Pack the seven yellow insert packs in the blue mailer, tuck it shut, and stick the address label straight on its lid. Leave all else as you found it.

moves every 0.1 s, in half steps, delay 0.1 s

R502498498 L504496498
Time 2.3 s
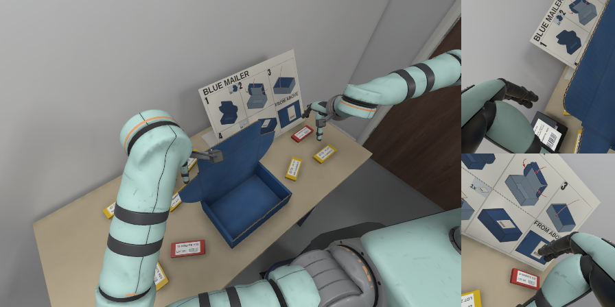C553 R564627369500600500477500597081t513490603i518589604m503590605e643568356 L474602320500600500523500403080t513510603i518411604m503411605e467604241

hold
R502500494494500502500
R501504486487502507500e506508506
R498508478479504512500e506508506
R496512470471506516500e511514509
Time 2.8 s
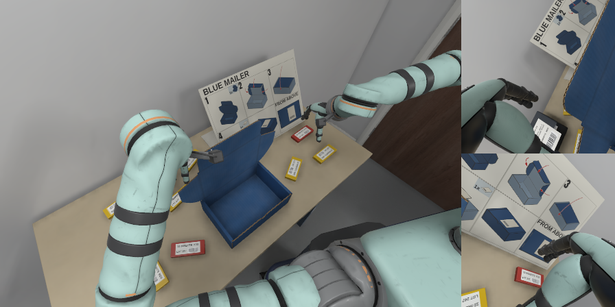C553 R563628368498600495478505597081t513490603i518589604m503590605e643569357 L474602320500600500523500403080t513510603i518411604m503411605e467604241

R493512460462508521500e515520513
R488506451452510526500e519524515
R484498447442514531500e525528516
R482486443435520535500e529534518
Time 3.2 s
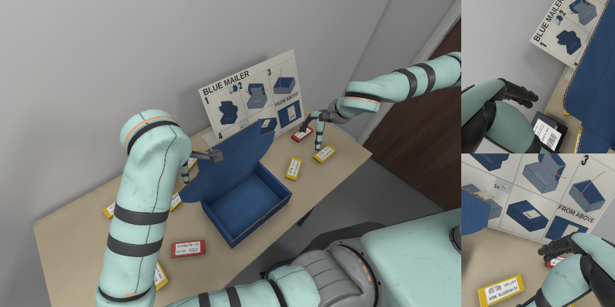C553 R560631359482593468481529594081t513490603i518589604m503590605e647572359 L474602320500600500523500403080t513510603i518411604m503411605e467604241

R479470441427526538500e535536517
R476452448417532541500e537536515
R475432460409538543500e545542515
R478414480403546544500e547546514
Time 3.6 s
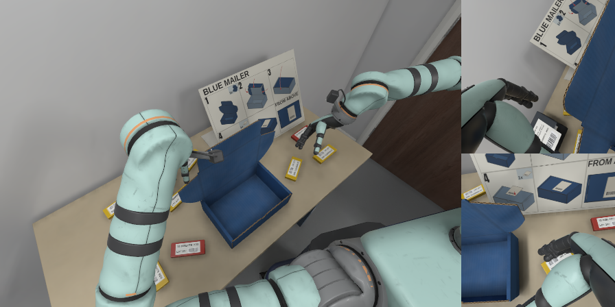C553 R554624345450555433483570569081t513490603i518589604m503590605e655579362 L474602320500600500523500403080t513510603i518411604m503411605e467604241

R485400507395552542500e549550512
R493392539389556541500e553548508
R506394574385560539500e554548504
R522404605383562537500e556548500
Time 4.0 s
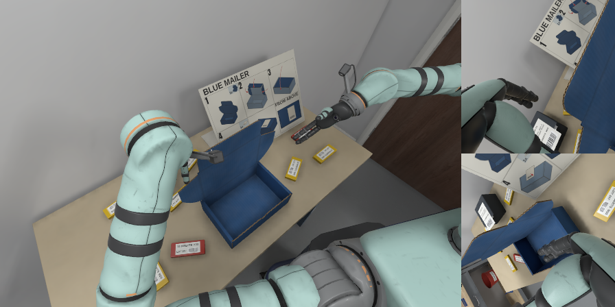C553 R549601347418482446472596510081t513490603i518589604m503590605e665588365 L474602320500600500523500403080t513510603i518411604m503411605e467605242

R542428629378564534500e556554498
R562458648374566530500e556554494
R578492656374566528500
R594526651378566526500e551546486
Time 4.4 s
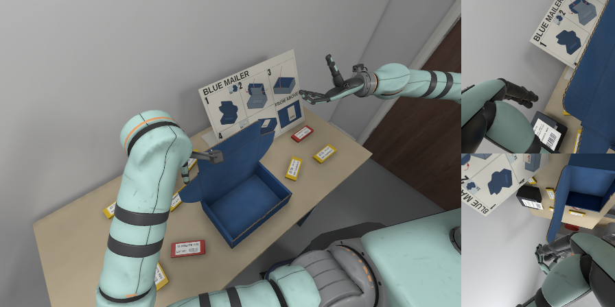C553 R556584377420446527440565452081t513490603i518589604m503590605e677597363 L474602320500600500523500403080t513510603i518411604m503411605e467604241

R605558634379564522500e553540482
R613584610381560517500e547536480
R615600579387558515500e544532478
R612612549392556510500e542526477
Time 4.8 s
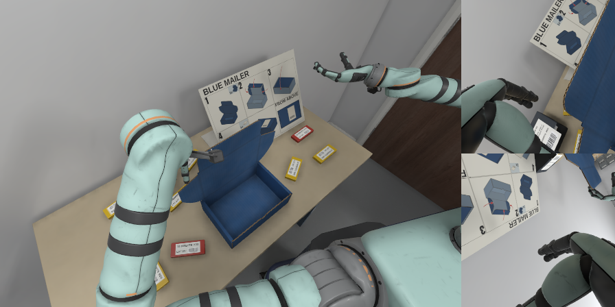C553 R580598409456495590410505456081t513490603i518589604m503590605e689605359 L474602320500600500523500403080t513510603i518411604m503411605e467604241

R608612524398552508500e542520475
R602604500402548510500e536516475
R591592481408546509500e532512477
R580576470414544509500e527508480
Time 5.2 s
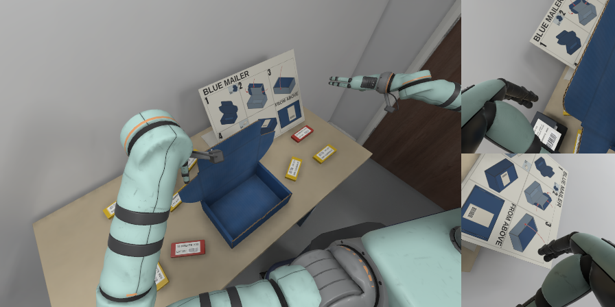C553 R604624415488562578402479502081t513490603i518589604m503590605e699610354 L474602320500600500523500403080t513510603i518411604m503411605e467604241

R569564462422542508500e523506482
R559548459432538507500e521504482
R549536460442534507500e515504487
R539524465452528504500e511502489
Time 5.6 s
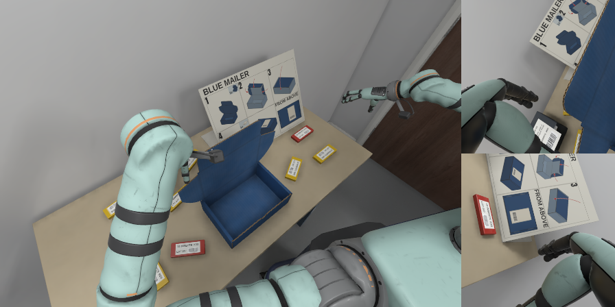C553 R619640406500595532411486542081t513490603i518589604m503590605e705611349 L474602320500600500523500403080t513510603i518411604m503411605e467604241

R530516472462520503500e509502491
R522508478472514502500e508500493
R513504485484510501500e502502498
R506500494494504500500
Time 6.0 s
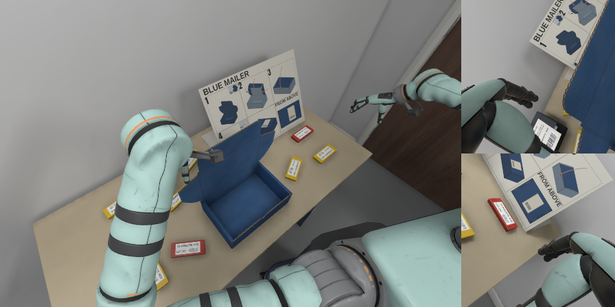C553 R626645399500600503419498559081t513490603i518589604m503590605e707612346 L474602320500600500523500403080t513510603i518411604m503411605e467604241

hold
hold
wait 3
R502496496
hold
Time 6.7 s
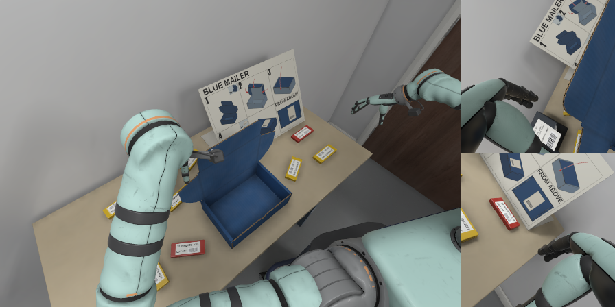C553 R627646398500600500420500561081t513490603i518589604m503590605e707612346 L474602320500600500523500403080t513510603i518411604m503411605e467604241

hold
R502496498
B498504502
B493513508
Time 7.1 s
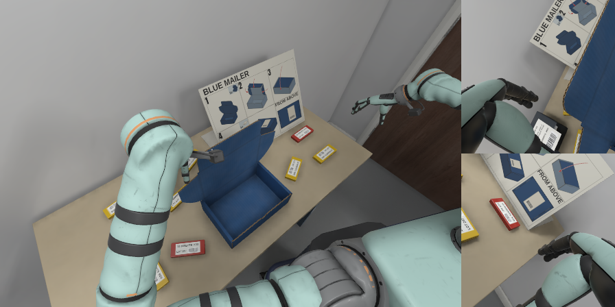C553 R627645398500600500420500560081t513490603i518589604m503590605e708611346 L474602320500600500523500403080t513510603i518411604m503411605e467604241

B486525516
B480535522
B476543527
B472550531
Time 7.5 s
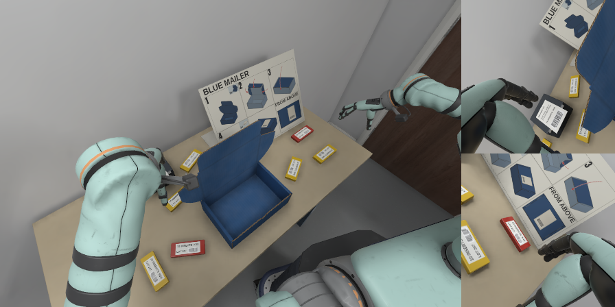C553 R609645390500600500417500556081t513490603i518589604m503590605e695611343 L461602304500600500528500404080t513510603i518411604m503411605e459605227

L500498498 B470553533
B471552532
B472550531
B474545528
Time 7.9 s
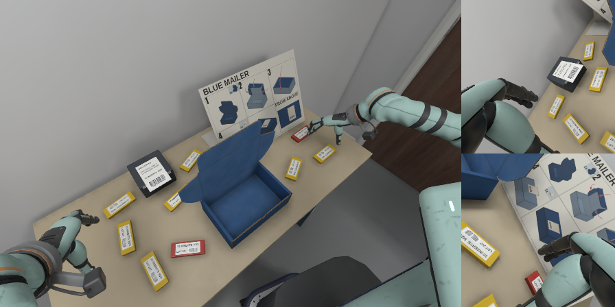C553 R576645371500600500412500548081t513490603i518589604m503590605e668611334 L437602270500600500537500407080t513510603i518411604m503411605e444604196

B479537523
B485527517
B491516510
hold
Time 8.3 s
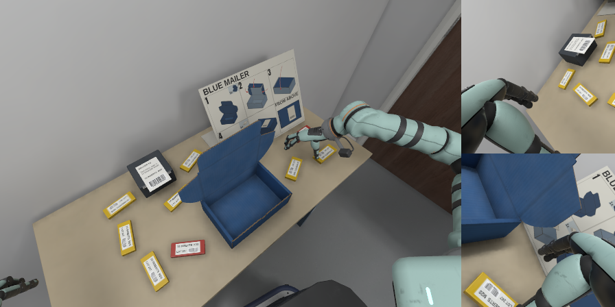C553 R557645357500600501409500542081t513490603i518589604m503590605e649611325 L425602248500600501543500410080t513510603i518411604m503411605e436604172

hold
hold
hold
hold
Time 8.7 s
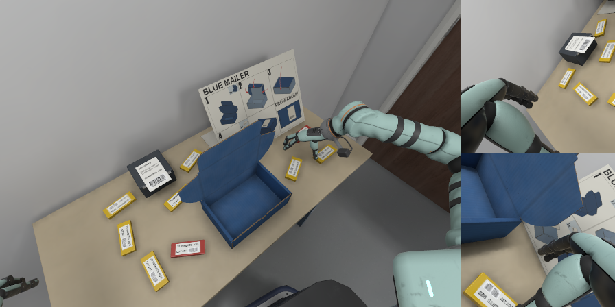C553 R557646358500600500409500542081t513490603i518589604m503590605e647612324 L426602249500600500543500410080t513510603i518411604m503411605e435604170

hold
hold
hold
hold
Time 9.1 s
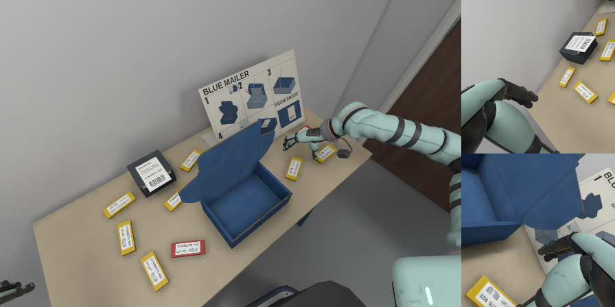C553 R557645357500600500409500542081t513490603i518589604m503590605e647611324 L425602248500600500543500410080t513510603i518411604m503411605e435604169

L504500502500502500500
L506508506498510500500
L513520513494522498500
L520532525490532497500e491502517
